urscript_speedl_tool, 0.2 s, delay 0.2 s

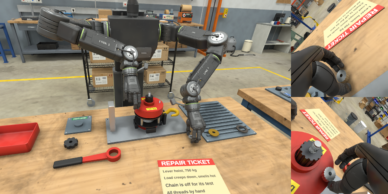R -27 370 604, 0 100 0, 25 0 -97, 35, tips 12 15 104, 20 62 105, 5 63 106, -8 34 55, -18 34 49. L 217 494 552, 0 100 0, -24 0 97, 34, tips 13 -16 105, 20 -63 106, 5 -62 105, -8 -34 55, -18 -33 50. Base. Camera 508, 2 49 87, 100 -4 0

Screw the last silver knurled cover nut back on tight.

speedl(in_tool([0.053, -0.088, 0.000, 0.00, 0.00, 0.00]), a=5) # right
rq_move(151) # right
set_thumb([0.004, 0.011, 0.003]) # right
set_index([0.000, 0.000, 0.000]) # right
set_middle([0.000, 0.000, 0.000]) # right
set_ring([0.000, 0.000, 0.000]) # right
set_little([0.000, 0.000, 0.000]) # right
speedl(in_tool([0.000, 0.000, 0.000, 0.00, 0.00, 0.00]), a=5) # left
rq_move(148) # left
set_thumb([0.000, 0.000, 0.000]) # left
set_index([0.000, 0.000, 0.000]) # left
set_middle([0.000, 0.000, 0.000]) # left
set_ring([0.000, 0.000, 0.000]) # left
set_little([0.000, 0.000, 0.000]) # left
set_base([-0.001, 0.000, 0.00])
